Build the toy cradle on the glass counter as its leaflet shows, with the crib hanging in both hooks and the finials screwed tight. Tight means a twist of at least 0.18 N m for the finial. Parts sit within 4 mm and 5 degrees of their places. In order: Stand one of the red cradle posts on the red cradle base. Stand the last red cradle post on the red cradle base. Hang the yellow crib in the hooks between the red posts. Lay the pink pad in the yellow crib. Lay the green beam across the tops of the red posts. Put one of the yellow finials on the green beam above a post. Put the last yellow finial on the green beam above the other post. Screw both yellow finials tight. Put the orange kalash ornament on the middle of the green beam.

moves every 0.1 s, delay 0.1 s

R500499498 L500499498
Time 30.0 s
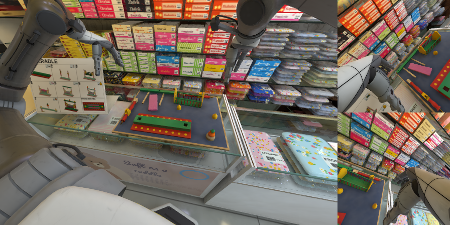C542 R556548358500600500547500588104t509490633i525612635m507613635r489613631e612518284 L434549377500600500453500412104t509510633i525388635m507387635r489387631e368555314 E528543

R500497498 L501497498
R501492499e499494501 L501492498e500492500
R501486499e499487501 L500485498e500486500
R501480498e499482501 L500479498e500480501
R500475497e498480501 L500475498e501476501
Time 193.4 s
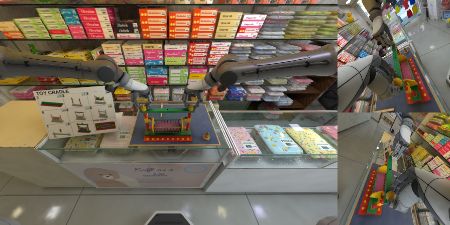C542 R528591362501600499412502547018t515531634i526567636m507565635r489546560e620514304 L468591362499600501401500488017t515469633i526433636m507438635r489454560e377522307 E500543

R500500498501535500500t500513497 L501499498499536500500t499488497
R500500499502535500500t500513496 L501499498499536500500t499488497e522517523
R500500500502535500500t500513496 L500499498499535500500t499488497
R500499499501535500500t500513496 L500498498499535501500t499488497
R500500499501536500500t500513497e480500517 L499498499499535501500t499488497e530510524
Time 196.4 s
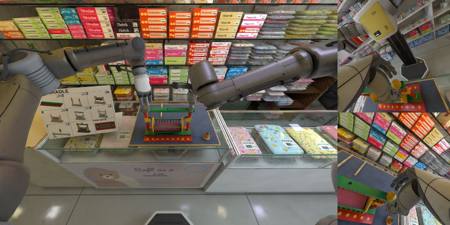C542 R528590361501600499507501600048t513519634i526583636m507582635r489543571e612516312 L468590361499600500448499586048t513481634i526417635m507417635r489457571e396532323 E500543

R500495498500454501500e530503477 L500495499501454499500e466490476
R500497499500454501500e522501480 L499497499501454499500e467489476
R500499500500456502500 L499499499500456498500
R501499499500459502500 L499499500501459498500e478484477
R501498499500463501500 L499499500501462499500
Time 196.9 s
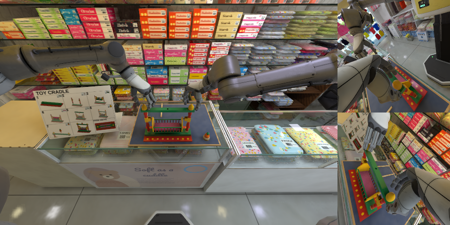C542 R528589361501600499430501571048t513519634i526583636m507582635r489543571e621514303 L468589361499600500402499518048t513481634i526417635m507417635r489457571e380523310 E500543

R500498500500464501500e495502506 L499499499501463499500
R499499500500464501500e499527514 L499499499501464499500
R500499499499464500500 L500499499501464500500
R500499498499463500500 L501499498501464500500
R499498498499463501500 L501500497501464500500e493510498
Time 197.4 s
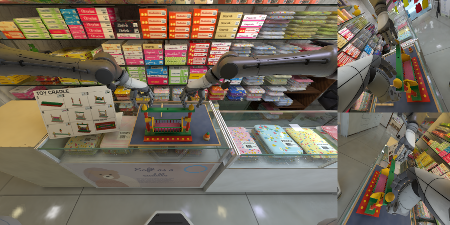C542 R528589362501600501400501510048t513519634i526583636m507582635r489543571e619523309 L468589362499600499413498451048t513481634i526417635m507417635r489457571e376513302 E500543

R499499497499461500500 L500500498501461500500
R498499498499457499500 L499499499502457499500
R499500498498455499500 L500500499502455500500
R500503498498454499500e460514528 L500502499501454500500
R501504498499454499500 L501503500501454501500
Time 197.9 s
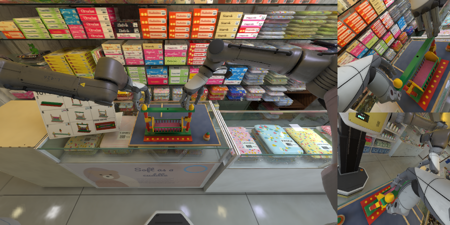C542 R528589361500600501423500436048t513519634i526583636m507582635r489543571e606533322 L468589361500600499474499403048t513481634i526417635m507417635r489457571e380519308 E500543

R501503498500455499500t500501500i500498500m500499500e458505522 L501503499501455501500e538496529
R501503498500462499500t501504500i500495500m500496500 L501502498501462501500t501496500i500504500m500504500
R500501498500471498500t501505500i500494500m500495500e472502512 L500501498501471502500t501495500i500505500
R499500498500482498500t501505500i500495500m500495500 L501500498500483502500m500504500
Rt500501500m500499500 L501499498t501496500i500504500m500504500
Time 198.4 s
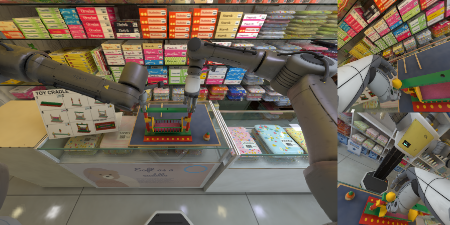C542 R528591361499600500482500402039t514523634i526577636m507578635r489543571e591534329 L468591361501600501542500409040t514477634i526421635m507421635r489457571e394517318 E500543

Rt500505499i500496499m500497499r500500499 L500499498500499501500i499501500m500501500
Rt500501500i500500499m500499500r501500500 Lt500501500
Rt500502500i500497500m500499500r500501500 Lt500499500i500502500m500502500
Rm500499500r500500501 Lt501496500i500504500m500504500
Rt501504500i500496500m500495500 Li500504500m500504500
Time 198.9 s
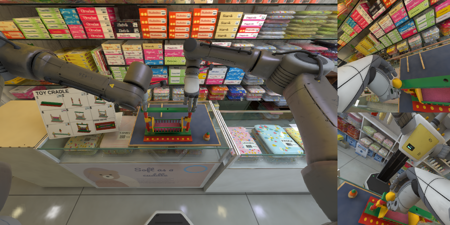C542 R528591361500600500485500401033t515526634i526574635m507576635r489544571e591534329 L468591361500600500544500410035t514475634i525424635m506424635r489457571e394517318 E500543

Rt501504500i500495500 Lt501496500i500504500m500504500
Rt501504500i500495500m500496500 Lt501497500i500504500m500504500
Rt501504500i500495500m500495500 Lt501497500i500504500m500504500
Rt500501500i500494500 Lt501497500i500504500m500504500
Rt500499500i499500500m500495500 Lt500501500i500499500m500504500
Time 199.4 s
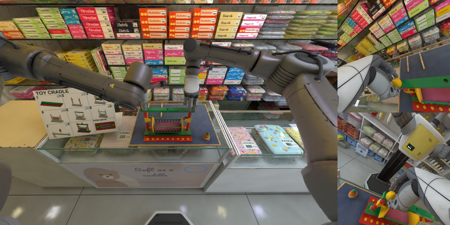C542 R528591361500600500484500401022t515530634i526568636m507568635r489543572e591534329 L468591361500600500544500410023t515470634i525430635m506431635r489457571e394517318 E500543

Rm500495500 Li500499500m500504500
Ri500501499m500495500 Lm500504500
Rt501506499i500495499m500499499r500500499 Lm500502500
R501500499500505500500t501512497i500493498m500499498r500500497 L500500499500505500500t501494499i500502499m500501499
R501500499500512500500t502515496i499492498m500496497 L500500499500512500500t501491498i500504499m500501499r500500497
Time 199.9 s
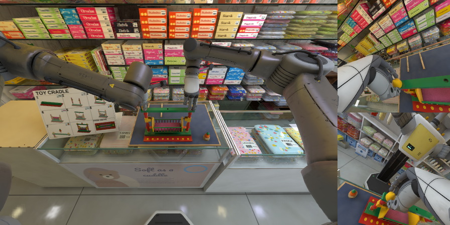C542 R528591361500600500484500401020t515529634i526566635m507565635r489543571e591534329 L468591361500600500543500410023t515471634i526430635m506435635r489457571e394517318 E500543

R501500499500521500500t501511498i499494499m500496499r500500497 L500500499500521500500t501493499
R500500499500529500500t501511497m500495498r500500497e519497491 L500499499500530500500t500493499m500503499r500500497e476505485
R500500499500534500500t501513497i498493498r500500497 L500499499500534500500t500493499i499505499r500500497
R500500499500535501500t501514496i498492497m499494497r500500497 L500500499500535499500t500492498i499506499m500503499r500500497
R501500499501535501500t501515496r500501497e527494484 L501499499499535499500t500491497i499507498m500503499r500500497
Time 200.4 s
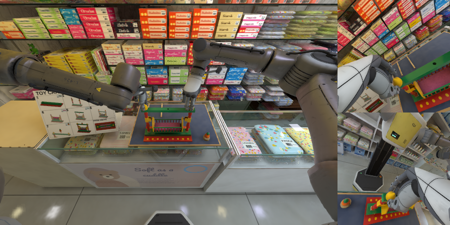C542 R528591361501600500439501421019t515530634i526565636m507565635r489543566e603533323 L468591362499600500495500400018t516467634i526430635m506436634r489457567e381520310 E500543

R501500499501536501500t501515496m500495498r500501497 L501499499499535499500t500489497i499507498r500499497
R501500499500536501500t501515496r500501497 L501499499500535499500t500488497i499508498r500499497e485498485
R501500499500535501500t501515496 L500499499500535499500t500488497r500499497
R501500499501535501500t501515496r500501498e520485481 L500499499499535499500t500487497i499509498m500504499r500499498
R501500499501535501500t501514496 L500500499499535499500t500488497
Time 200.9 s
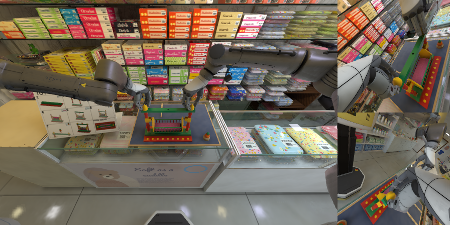C542 R528591361501600499403501476018t515530634i526565635m507565635r489545562e616526313 L468591361498600500434499425017t516467634i526430635m507437634r489455562e375517303 E500543

R501500500501535500500t501514496r500502499 L500499499500535499500t500488497r500498499
R501500500501535500500t501514496 L500499500500534499500t500487496
R500500499501536501500t501514496e504476486 L501499500499535499500t500487496
R500500498501535501500t501514497 L501499498499535500500t500488496i498510497
R500500498501534500500t501514497 L501499498499535500500t500488497
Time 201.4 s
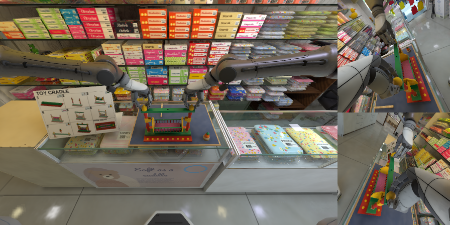C542 R528591362501600499409501542018t515531634i526565635m507565635r489547560e620514305 L468591362499600501402499481016t516466634i526430636m507438635r489453560e377519306 E500543

R500500498501535500500t501514497 L501499498499535500500t500488497
R501500499502535500500t501514496 L501499498499535500500t500488497e520519523
R501500499502535500500t501514496 L500499498499536500500t500488496
R501500499501536500500t501514496 L500499498499536501500t500488497
R500500499501535500500t501513497i498491497m499494498 L499499499499535501500t500489497e529512523
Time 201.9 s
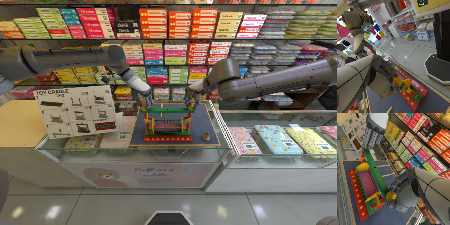C542 R528591362500600499453501589018t515531634i526566636m507565635r489547560e619518307 L468591361501600501411500546016t516466634i526430636m507437635r489453560e386529317 E500543

R500500499501535499500t501513497 L499499499499535501500t500489497
R501500499501535499500t501513497e473496520 L499499498499535501500t500489497i498511497
R501500499500535499500t501513496 L498499498500534501500t500489497
R501500499500535499500t501513496m500495498 L498499499500534501500t499489497e530503515
R501500499500530499500t501513496 L498499499500529501500t499489497
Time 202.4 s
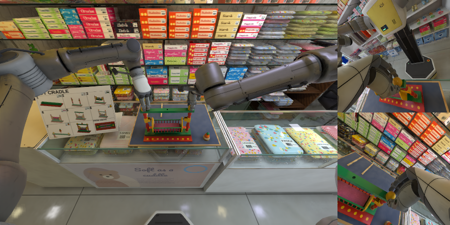C542 R528591362499600499518501598018t515531634i526566635m506565635r489547560e606516316 L468591361501600500459500591016t516466634i525430636m506437635r489453560e401533326 E500543

R502500499500522498500t501513497m500496499 L499499499500522502500t499490497i499510497m500504498
R501500498500513498500t500506499i499497499m500498499 L499499498500513502500t500495499i500504499m500502499
Rt500501500i500501500m500501500 L498499498500505501500t500499500i500499500m500499500
Rt500501500 Lt500500499
R501500499t500500499i500501500m500501500 Lt500500499i500499500m500499500
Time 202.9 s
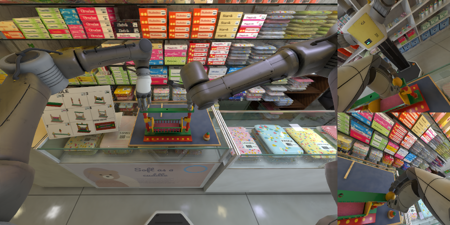C542 R528591361500600500546500589021t515529634i526567636m507565635r489547560e600515319 L468591361500600500487500599019t516467634i526429636m506436635r489453560e406534328 E500543

Ri500501500m500502500 Lt500501500i500499500m500499500
R500499499501500500500t500499500i500502500m500503500 Lt500502500i500498500m500498500
Rt499495500i500507499m500507500r500499502 Lt499505500i500495500m500493500r500501502
R500499499500500500500t499492500i500510499m500511500r500498505 Lt499508500i500493500m500487500r500502505
Rt498490500i500512500m500513500r500497507 Lt498510500i500491499m500486500r500503507
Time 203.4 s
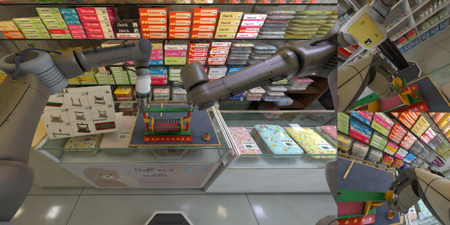C542 R528591361501600500546500589030t514525634i526572635m507571635r489546562e600515319 L468591361500600500486500599028t515472634i526424636m506430635r489454562e406533328 E500543

Rr500498507 Lt499508500i500493499m500489500r500502507
Rt500498500r500499505 Li500497500m500495500r500501505
Rt500501500r500500503 Lr500500503
Rr500500502
Lr500500501
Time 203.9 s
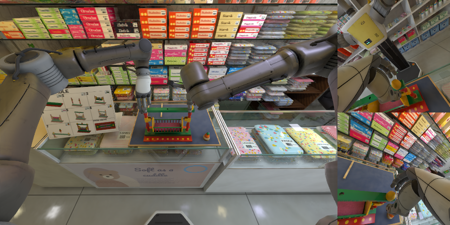C542 R528591362501600500546500589047t513518634i526582635m507582635r489543570e600515319 L468591361500600500486500599047t513481634i526417636m506418635r489457570e406533328 E500543

R499498498500493500500 L500499499500493500500
R499497499500484500500e513501493 L500498499500484500500
R500497499500472500500 L500496498501472500500
R501496498500461500500 L500495498501461500500e473492486
R501495498500456501500 L500495499500456500500e469491482
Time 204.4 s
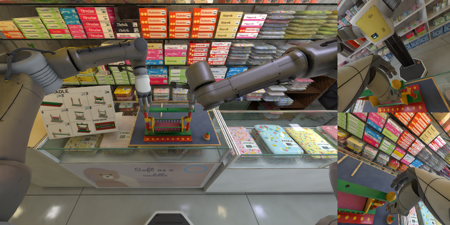C542 R528590361501600499515500599047t513519634i526582635m507582635r489543571e610516313 L468590361499600500456499590048t513481634i526417636m506418635r489457571e398531324 E500543

R500495498500455501500 L500495499500455499500e468489479
R500496499500454501500 L500496499501455499500
R500498499499454501500e517497483 L499497500501454499500
R501499499499457501500 L499498499501457499500
R500498499500461502500 L498499499501461499500
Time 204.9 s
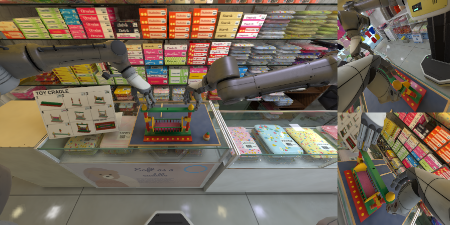C542 R528589361502600499435502576047t513519634i526582635m507582635r489543571e621515304 L468589361498600500403498525048t513481634i526417636m506418635r489457571e381523311 E500543

R500498500500464502500 L499499500501463499500e487479480
R500498500500465501500e497513509 L500499500501463499500
R500498499500464500500e499532516 L500499499502463500500e499470484
R501499498499463500500 L500499499502464500500
R500499498499464501500 L501499497501466500500e496498495
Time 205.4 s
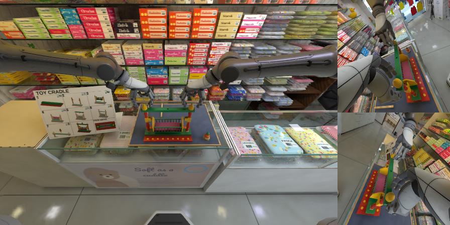C542 R528589362501600501401501517047t513519634i526582635m507582635r489543571e620523308 L468589362498600499410498456048t513481634i526417636m506418635r489457571e378510302 E500543

R498499498499464501500 L501500497501465499500e492519502
R498499498499460500500 L499500499502460499500
R498499499499456499500 L498499500502456500500
R500501499499454499500e462516529 L500500499501455500500
R501503498499454499500 L501502499501455501500
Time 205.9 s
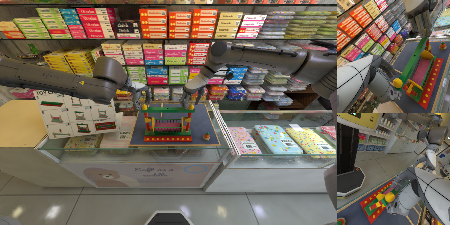C542 R528589361500600501417500444047t513519634i526582635m507582635r489543571e608533320 L468589362500600499464499407048t513481634i526417636m506418635r489457571e379516306 E500543

R500503497499454499500e458508524 L501503499501455501500
R500503498499457499500t500502500i500498500m500499500e458501521 L501503498501457502500t500498500i500503500m500502500
R500502498499465498500t501505500i500495500m500496500 L500502498501465502500t501495500i500506500m500505500
R500501498500475498500 L500500498501475502500i500506500
R500500498500487499500t501504500i500496500m500496500 L501499498500487502500t501496500m500504500
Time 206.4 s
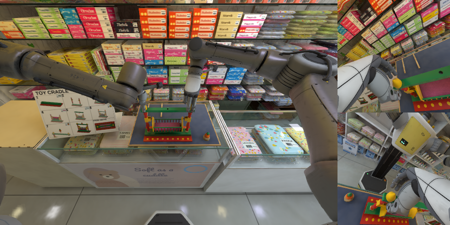C542 R528591361500600500478500402041t514522634i526579635m507579635r489543571e592535328 L468591361501600500538500408041t514478634i526422636m506421635r489457571e394515317 E500543

Rt500501500i499500500m500501500 Lt500499500m500501500
Rt500505500i499498500m500498500r500500499 Lt500495499i500504499m500502499r500500499
Rt500500501i500499500m500499500r500500501 Lt500500501i500501500m500501500r500500501
Rt500501500m500500501r500500501 Lt499500500r500500501
Rt500499500m500499501 Li500498500
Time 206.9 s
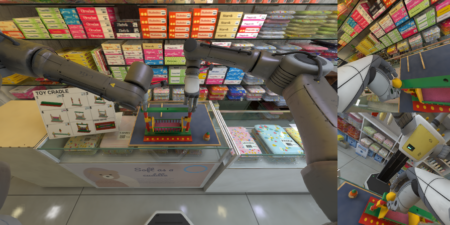C542 R528591361500600500485500401035t514525634i525576635m507577635r489543571e591535329 L468591361499600500544500410034t514475634i526426635m506424635r489457571e396514318 E500543

Lt500499500i500499500
Rr500500499 L500499499
hold
hold
hold
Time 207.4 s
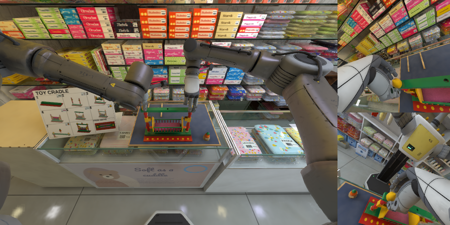C542 R528591361500600500485500401034t514525634i526576635m507576636r489543571e591535329 L468591361499600500544500410034t515474634i526424635m506424635r489457572e396514318 E500543

hold
hold
hold
hold
Rt501503500i500497500m500496500 Lt501497500i500504500m500503500
